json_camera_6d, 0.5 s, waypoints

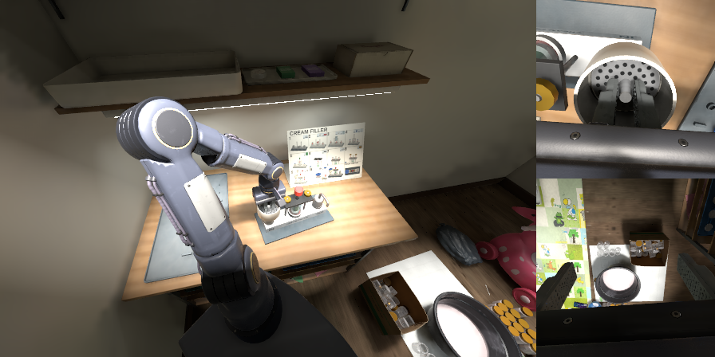R 494 317 262, 0 68 73, -32 -69 65, 110. L 2 115 705, -1 68 73, -94 25 -24, 16. Base. Head 43 47. Camera 749, 0 -68 -73
{"right": {"position": [0.494, 0.317, 0.262], "rotation": [-0.946, 0.236, -0.221, -0.323, -0.692, 0.645], "gripper": 0.110}, "left": {"position": [0.002, 0.115, 0.705], "rotation": [0.341, 0.691, -0.637, -0.940, 0.246, -0.236], "gripper": 0.016}, "base": [0.000, 0.000, 0.000], "head": [0.750, 0.824]}

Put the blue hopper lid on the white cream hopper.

{"right": {"position": [0.494, 0.317, 0.262], "rotation": [-0.946, 0.236, -0.221, -0.323, -0.692, 0.645], "gripper": 0.110}, "left": {"position": [0.002, 0.105, 0.694], "rotation": [0.341, 0.691, -0.637, -0.940, 0.247, -0.235], "gripper": 0.020}, "base": [0.000, 0.000, 0.000], "head": [0.749, 0.824]}
